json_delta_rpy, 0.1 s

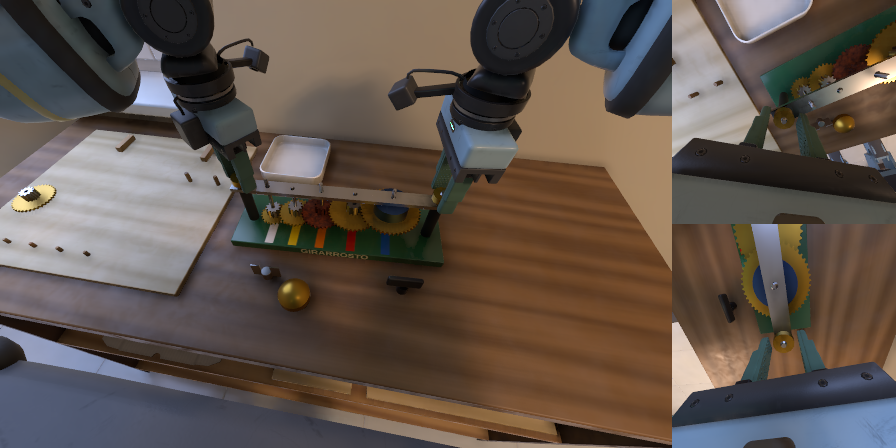R 512 -95 915, 1 1 -100, 99 12 1, 37. L 499 205 915, 0 -1 -100, -59 -81 1, 37. Base. Head 9 52. Camera 219 12 1196, 60 10 -79, 16 -99 0

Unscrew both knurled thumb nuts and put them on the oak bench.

{"right": {"rotation": {"roll": -0.1, "pitch": 0.0, "yaw": -0.3}}, "left": {"rotation": {"roll": 0.0, "pitch": -0.1, "yaw": -0.2}}}
